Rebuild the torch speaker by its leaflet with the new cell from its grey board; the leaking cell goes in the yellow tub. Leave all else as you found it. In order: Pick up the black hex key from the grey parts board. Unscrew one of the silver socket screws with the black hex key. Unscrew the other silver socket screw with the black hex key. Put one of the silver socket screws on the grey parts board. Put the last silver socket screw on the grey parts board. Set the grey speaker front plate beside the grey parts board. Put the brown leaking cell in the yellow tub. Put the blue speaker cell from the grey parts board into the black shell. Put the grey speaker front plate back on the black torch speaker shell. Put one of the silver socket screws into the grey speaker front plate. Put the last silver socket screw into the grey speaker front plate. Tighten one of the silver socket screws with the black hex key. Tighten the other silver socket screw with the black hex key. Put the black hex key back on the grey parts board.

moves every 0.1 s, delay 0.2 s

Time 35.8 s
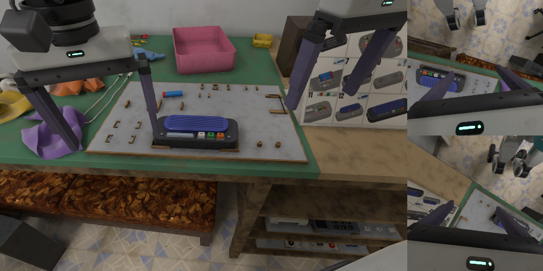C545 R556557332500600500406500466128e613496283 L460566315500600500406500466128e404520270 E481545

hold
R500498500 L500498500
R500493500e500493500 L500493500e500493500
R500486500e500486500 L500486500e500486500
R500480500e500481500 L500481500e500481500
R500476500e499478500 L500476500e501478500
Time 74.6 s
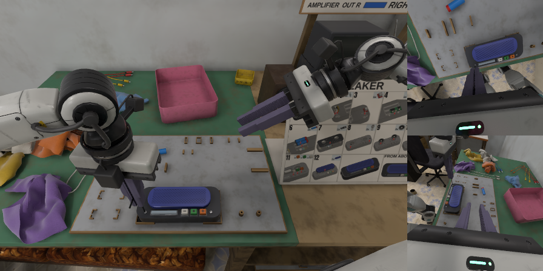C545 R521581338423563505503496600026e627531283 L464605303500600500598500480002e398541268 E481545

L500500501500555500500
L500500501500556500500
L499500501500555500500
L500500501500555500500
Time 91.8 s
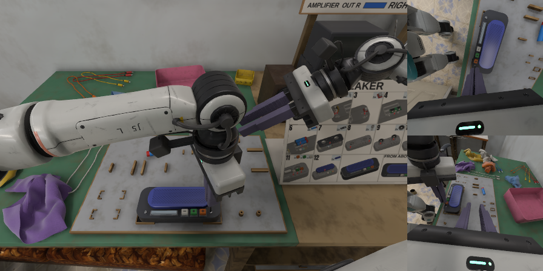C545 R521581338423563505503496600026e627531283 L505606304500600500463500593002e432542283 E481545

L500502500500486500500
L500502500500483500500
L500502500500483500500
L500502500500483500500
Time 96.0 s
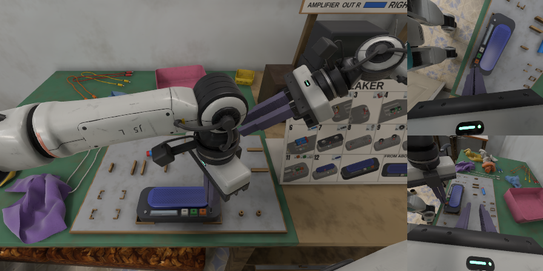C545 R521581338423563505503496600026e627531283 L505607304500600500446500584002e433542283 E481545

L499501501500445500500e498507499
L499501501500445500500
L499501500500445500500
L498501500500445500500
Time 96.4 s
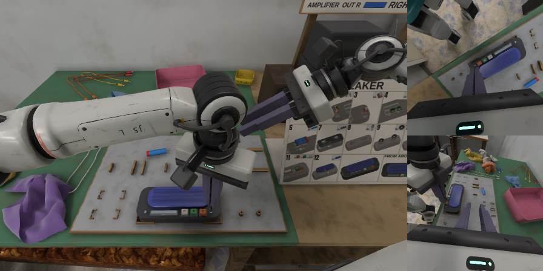C545 R521581338423563505503496600026e627531283 L505607304500600500404500529002e433544283 E481545

L498501500500446500500
L498501500500446500500
L499501500500446500500
L499501500500446500500
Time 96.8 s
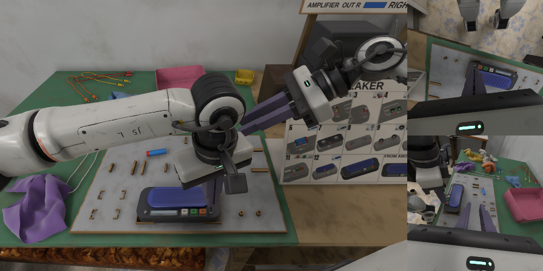C545 R521581338423563505503496600026e627531283 L504607304500600500413500450002e432545283 E481545

L499501499500446500500e500508499
L499501499500445500500
L499501499500445500500
L499501499499446500500
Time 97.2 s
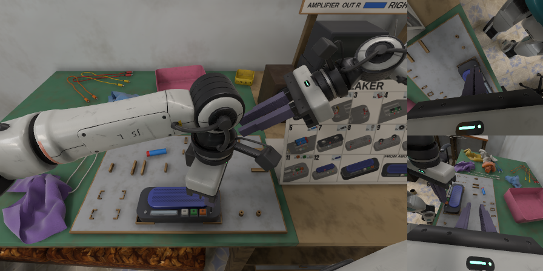C545 R521581338423563505503496600026e627531283 L504607304500600500477500403002e432547283 E481545

L499501499499446500500
L500501499499446501500
L500501499500446501500
L500501499500446500500e500500500
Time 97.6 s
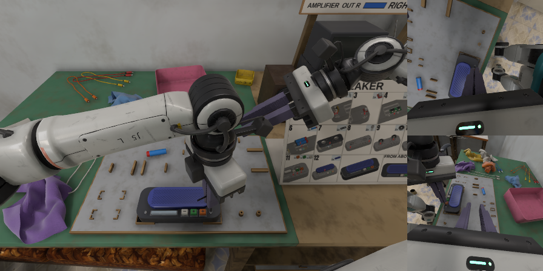C545 R521581338423563505503496600026e627531283 L504607304501600500555500417002e432549282 E481545

L500501500500446500500e500494501
L500501500499446500500
L500501500499446500500
L500501500500446500500
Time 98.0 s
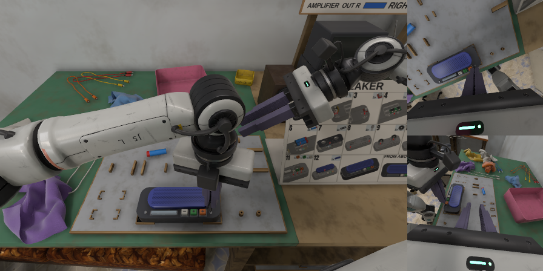C545 R521581338423563505503496600026e627531283 L504607304500600500599500483002e433549283 E481545

L501501500500447501500
L501501500500452501500
L500501500500459500500
L500501500500469500500
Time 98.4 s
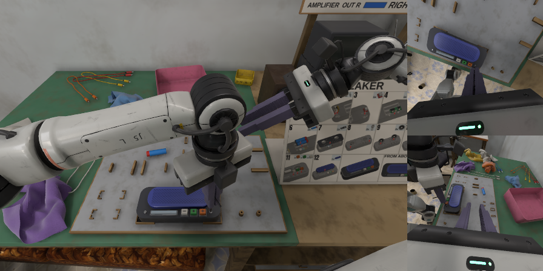C545 R521581338423563505503496600026e627531283 L505607304500600500580500560002e433549283 E481545

L500501500499480500500
L500499500499495500500
L500497500500507500500e499493501
L500496500500512500500e499485502
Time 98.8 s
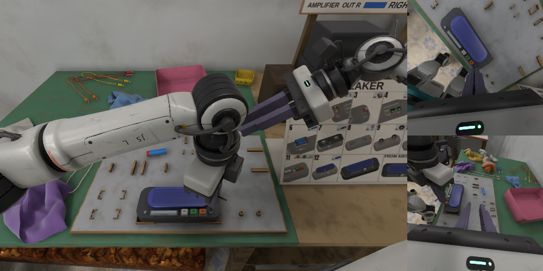C545 R521581338423563505503496600026e627531283 L505607304500600500544500590002e434551282 E481545

L500495500500513500500e498488501
L500496500500512500500e498494500
L500499500500514500500
L500501500500528500500
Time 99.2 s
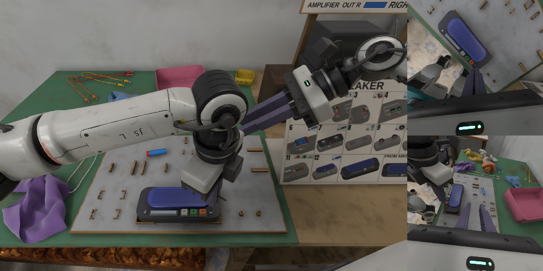C545 R521581338423563505503496600026e627531283 L505605304500600500556500583002e433547283 E481545

L500501500500543500500
L499500500500550500500
L499500500500552500500
L499500499500552500500
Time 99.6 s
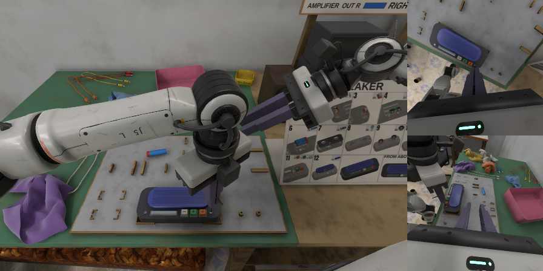C545 R521581338423563505503496600026e627531283 L505606304500600500585500553002e433546283 E481545

L499500500500552500500
L499500500500552500500
L499500501500551500500
L499500501500551500500
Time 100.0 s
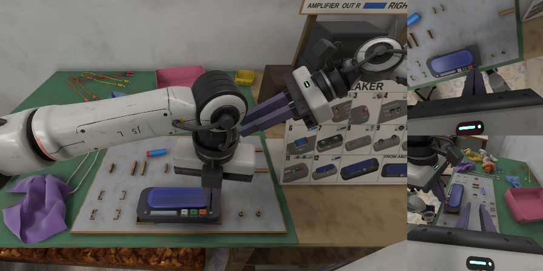C545 R521581338423563505503496600026e627531283 L504606303500600500597500478002e432544283 E481545

L500500501500552500500
L500500500500552500500
L500500500500552500500e500502500
L499500501499552500500
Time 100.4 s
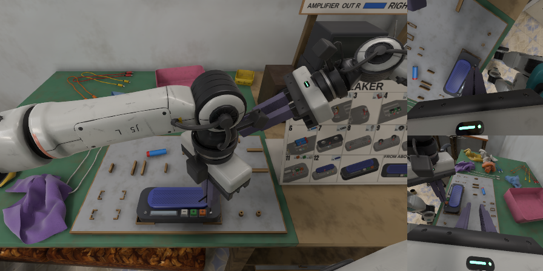C545 R521581338423563505503496600026e627531283 L504606304500600500554500416002e432543283 E481545

L500500501499552500500
L500500501500551500500
L500500500500552500500
L500500501500552500500
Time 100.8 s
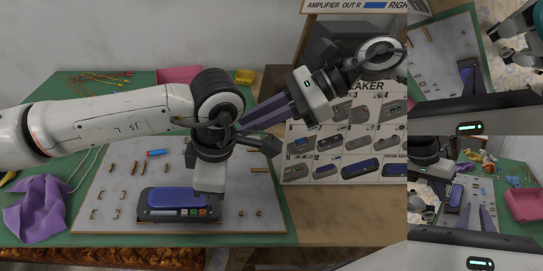C545 R521581338423563505503496600026e627531283 L504605304500600500479500402002e432542283 E481545

L501500501500552500500
L501500501500552500500
L501500500500551500500
L501500500500551500500
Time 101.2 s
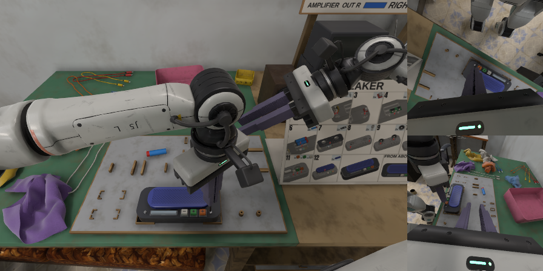C545 R521581338423563505503496600026e627531283 L504605304500600500416500446002e432541283 E481545

L501500500500552500500
L501500500500552500500
L501500499500552500500
L501500499500552500500
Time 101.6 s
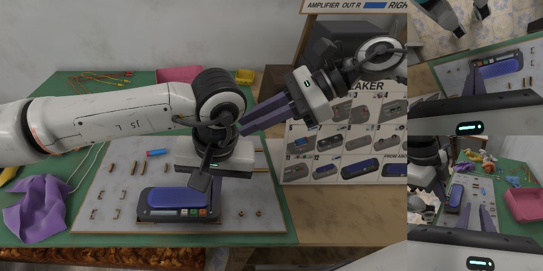C545 R521581338423563505503496600026e627531283 L504605304500600500402500520002e432540283 E481545

L500500499500550500500
L500503500500538500500
L500506500501525500500
L500505500501513500500
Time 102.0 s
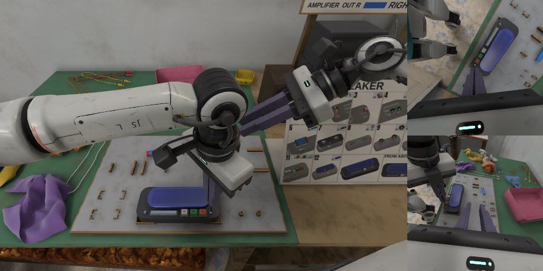C545 R521581338423563505503496600026e627531283 L505605304500600500444500583002e433540283 E481545

hold
hold
L500501501500478500500
L500501501500456500500
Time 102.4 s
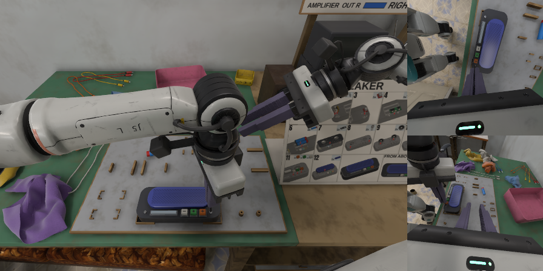C545 R521581338423563505503496600026e627531283 L505607304500600500465500594002e433540283 E481545

L499501501500448500500e500504500
L499501501500447500500
L499501501500447500500
L499501501500447500500
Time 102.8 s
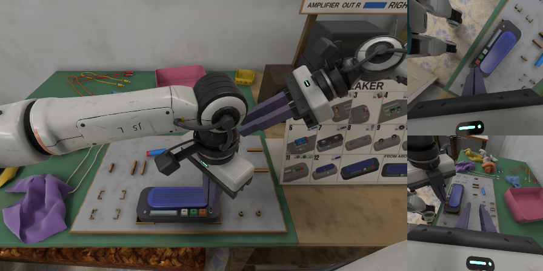C545 R521581338423563505503496600026e627531283 L505606304500600500424500566002e433541283 E481545

L499501500501447500500
L499501500501447500500
L499501500500447500500e497505499
L498501501500447500500
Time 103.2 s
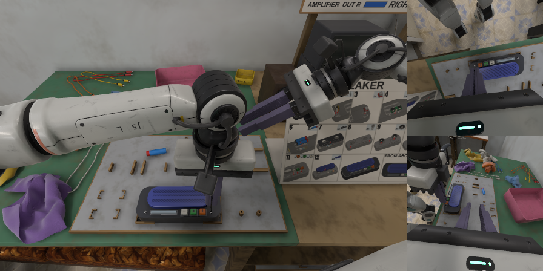C545 R521581338423563505503496600026e627531283 L504606304500600500400500493002e432541283 E481545

L498501500500447500500
L499501500500447500500
L499501500500447500500
L499501500500447500500
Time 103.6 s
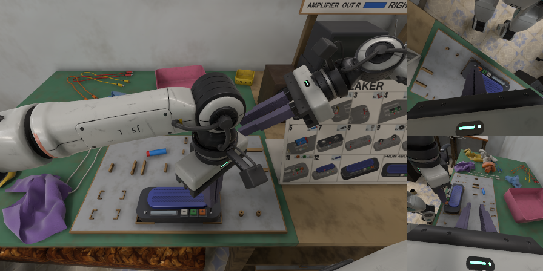C545 R521581338423563505503496600026e627531283 L504607304500600500434500425002e432543283 E481545

L499501499500447500500
L499501499500447500500
L499501499500447500500e502507500
L500501499500447500500
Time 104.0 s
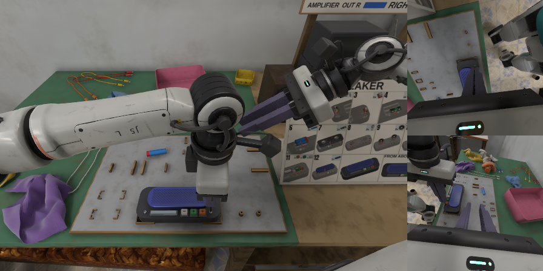C545 R521581338423563505503496600026e627531283 L504607304500600500506500400002e432543283 E481545

L500501499500448501500
L500501500499448500500
L500501500499448500500
L500501500500447500500
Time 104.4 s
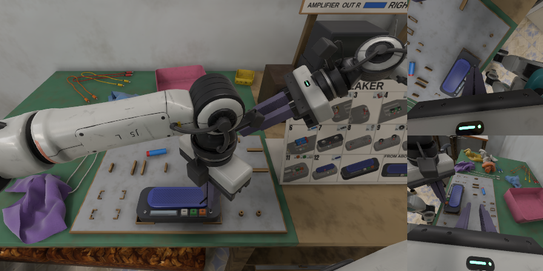C545 R521581338423563505503496600026e627531283 L504607304500600500575500434002e432545283 E481545

L500501499500447501500
L500501500500448500500
L500501500500448500500
L501501500500449500500
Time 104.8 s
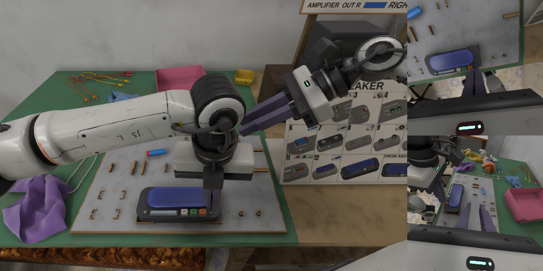C545 R521581338423563505503496600026e627531283 L504606304500600500600500506002e432546283 E481545

L501501500499453500500
L500501501499459500500
L500501500500469500500
L500501500500479500500
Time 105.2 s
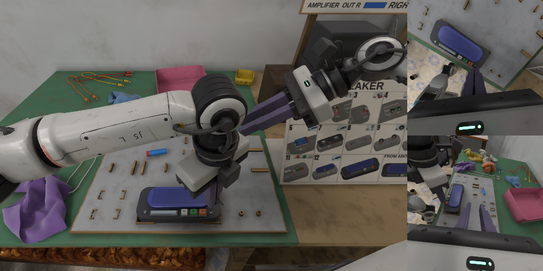C545 R521581338423563505503496600026e627531283 L505606304500600500569500572002e433548283 E481545

L500499500500494500500e502504500
L500497500500507500500
L500496500500512500500
L500496500500512500500
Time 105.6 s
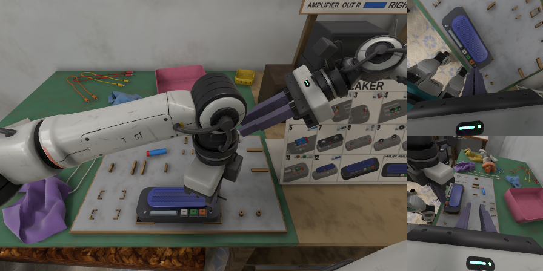C545 R521581338423563505503496600026e627531283 L505606304500600500544500590002e433549283 E481545

L500498500500512500500
L500499500500515500500
L500500500500530500500
L500500500500546500500
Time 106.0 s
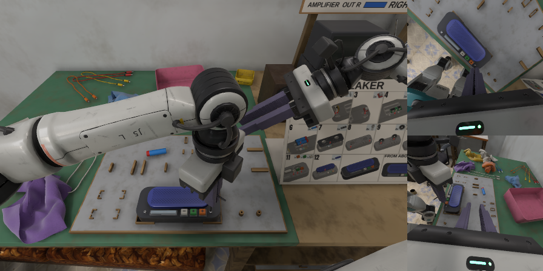C545 R521581338423563505503496600026e627531283 L505605304500600500559500581002e433548283 E481545

L499500500500553500500
L499501500500554500500
L499500500500554500500
L499500500500555500500
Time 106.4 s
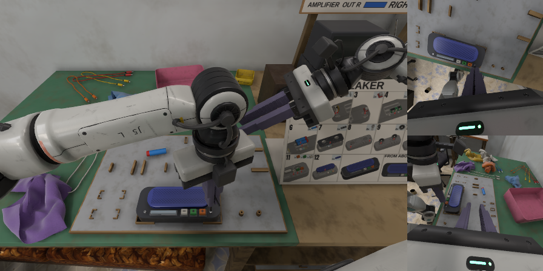C545 R521581338423563505503496600026e627531283 L504605304500600500595500533002e433546283 E481545

L499500500500555500500
L499500500500555500500
L499500500500555500500
L500500501500554500500
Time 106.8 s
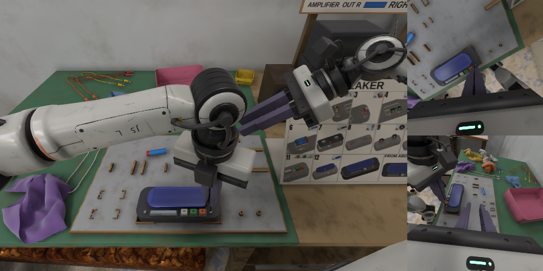C545 R521581338423563505503496600026e627531283 L504605304500600500588500453002e432544283 E481545

L500500501500554500500
L500500501500555500500
L500500501500555500500
L500500501500555500500
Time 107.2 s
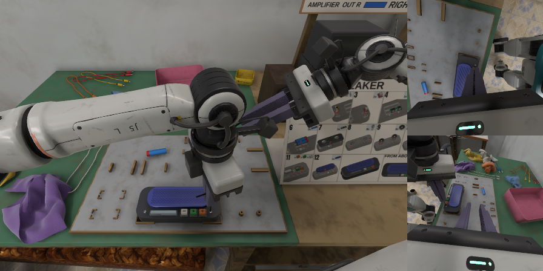C545 R521581338423563505503496600026e627531283 L504605304500600500525500403002e432543283 E481545

L500500501500555500500
L500500501500555500500e500500500
L500500500500554500500
L501500500500554501500
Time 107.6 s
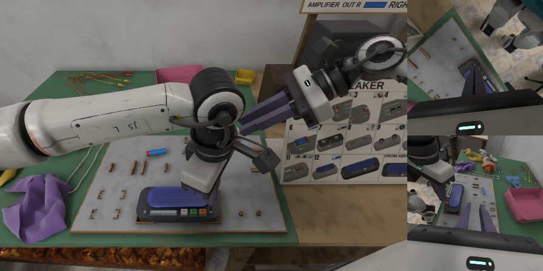C545 R521581338423563505503496600026e627531283 L504605304500600500455500411002e432541283 E481545

L501500500500555501500
L501500500500555500500
L501500500500555500500
L501500500500555500500
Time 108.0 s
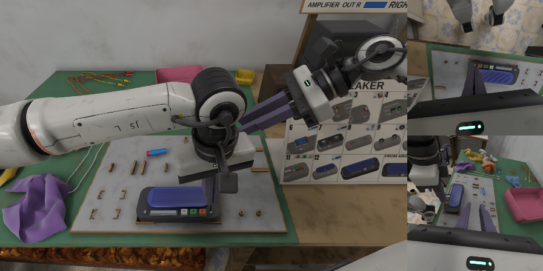C545 R521581338423563505503496600026e627531283 L504605304500600500402500483002e432541283 E481545

L501500500500555500500
L501500500500552500500
L500503499500540500500
L500506499500526500500
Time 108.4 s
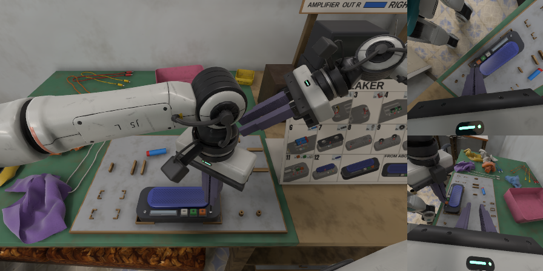C545 R521581338423563505503496600026e627531283 L505605304500600500421500561002e432540283 E481545

L500504500500513500500
hold
L500501500
hold
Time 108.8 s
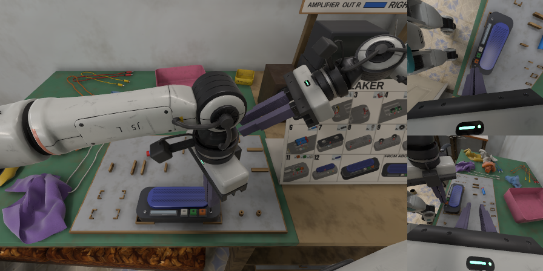C545 R521581338423563505503496600026e627531283 L505606304500600500454500589002e432541283 E481545

L500501500500496500500
L500501500500477500500
L500501501500456500500e501505500
L499501501500447500500
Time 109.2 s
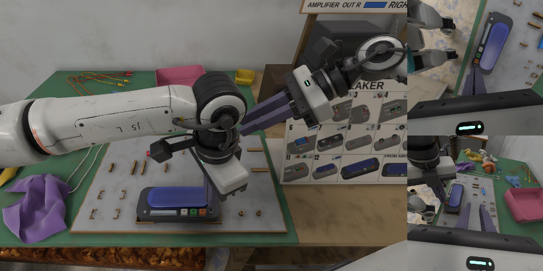C545 R521581338423563505503496600026e627531283 L505606304500600500452500588002e432541283 E481545

L499501501500445500500
L499501500500444500500
L499501500500444500500
L499501500500445500500
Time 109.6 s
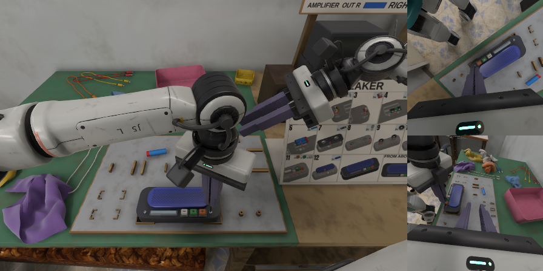C545 R521581338423563505503496600026e627531283 L504606304500600500406500534002e432542283 E481545

L499501500500445500500
L499501500500445500500
L499501500500445500500e498506499
L499501500500444500500
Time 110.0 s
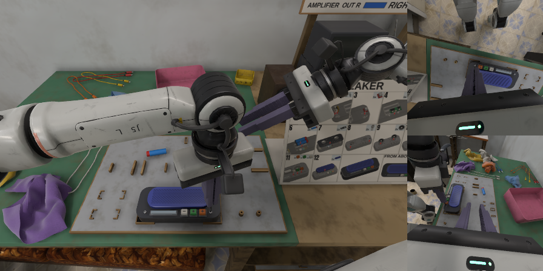C545 R521581338423563505503496600026e627531283 L504606304500600500411500454002e432542283 E481545

L499501499500444500500
L499501499500445500500
L499501499500446500500
L499501499500445500500
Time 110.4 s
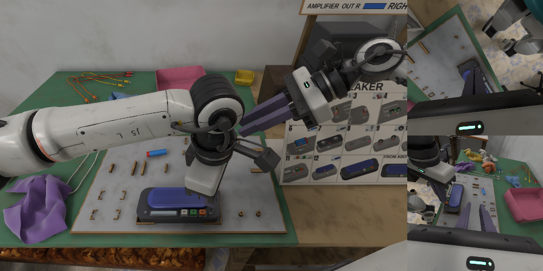C545 R521582338423563505503496600026e627531283 L504607304500600500474500403002e432545283 E481545

L500501499500445500500
L500501499499445501500
L500501499499446501500
L500501499500446500500e502507500
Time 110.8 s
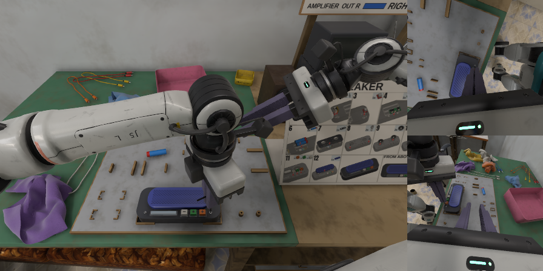C545 R521582338423563505503496600026e627531283 L504607304501600500553500415002e432546283 E481545

L500501499500445500500
L500501500500445500500
L501501500499445500500
L501501500499445500500
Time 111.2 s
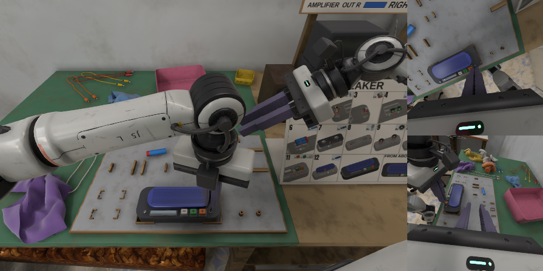C545 R521581338423563505504496600026e627531283 L504606303500600500598500482002e432547283 E481545

L501501500500447500500
L500501500500452500500
L500501500500459500500e501495501
L500501500500469500500
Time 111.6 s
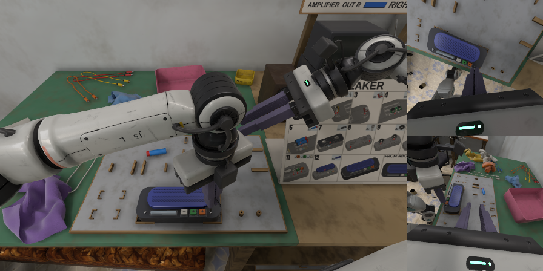C545 R521581338423563505503496600026e627531283 L505606303500600500581500559002e433549283 E481545

L500501500500479500500
L500499500499494500500
L500497500499507500500
L500496500500513500500
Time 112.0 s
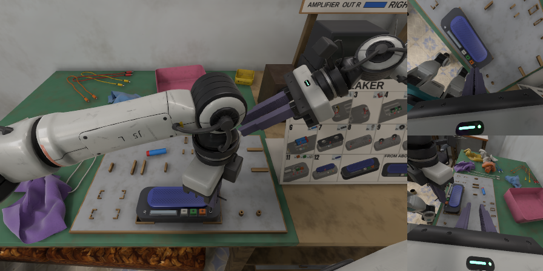C545 R521581338423563505503496600026e627531283 L505606304500600501544499590002e433548283 E481545

L500496500500513500500
L500497500500512500500
L500499500500514500500
L500501500500529500500
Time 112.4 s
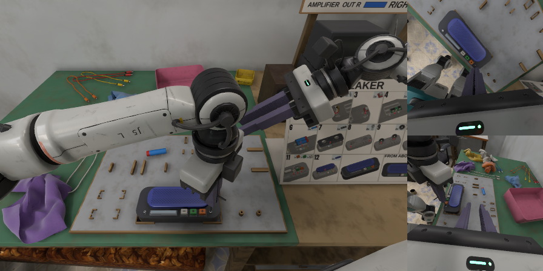C545 R521581338423563505503496600026e627531283 L505605304500600500556500583002e433547283 E481545

L500501500500546500500
L499500500500553500500
L499500499501554500500
L499500499500555500500
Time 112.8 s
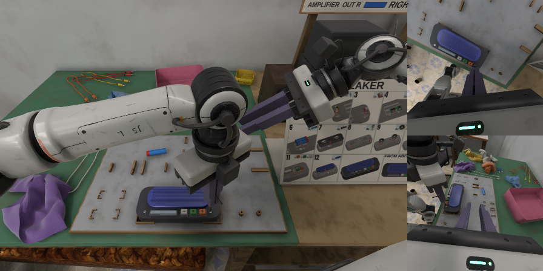C545 R521581338423563505503496600026e627531283 L505605304500600499586500551002e433546283 E481545

L499500500500555500500
L499500501500555500500
L499500501500555500500
L500500501500554500500
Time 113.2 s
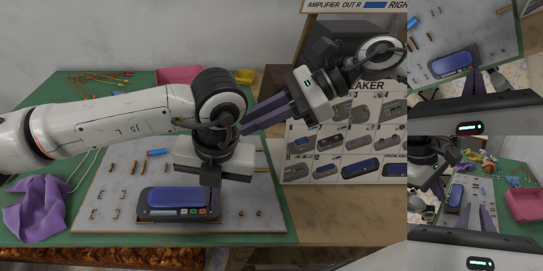C545 R521581338423563505503496600026e627531283 L504605303500600500596500472002e432544283 E481545

L500500501500554500500
L500500500500555500500
L499500500499555500500
L499500501500555500500
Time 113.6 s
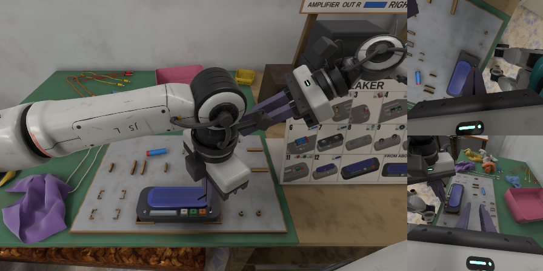C545 R521581338423563505503496600026e627531283 L504605304500600500545500411002e432542283 E481545

L500500502500555500500
L501500501500555500500
L501500500500555500500
L501500500500554500500
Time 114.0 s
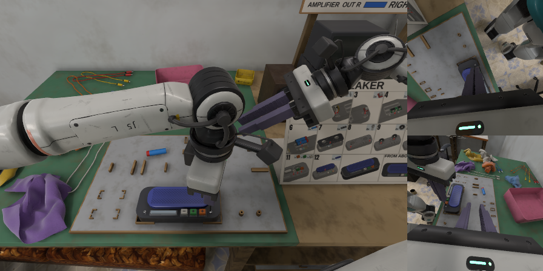C545 R521581338423563505503496600026e627531283 L504605304500600500464500407002e432541283 E481545

L501500501500554500500
L501500501500555500500
L501500500500555500500
L501500499500555500500
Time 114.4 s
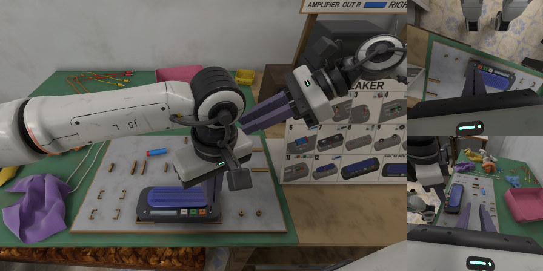C545 R521581338423563505503496600026e627531283 L504605304500600500407500463002e432540283 E481545

L500500499500555501500
L500500500500555501500
L501500500500552500500
L501503500500540500500
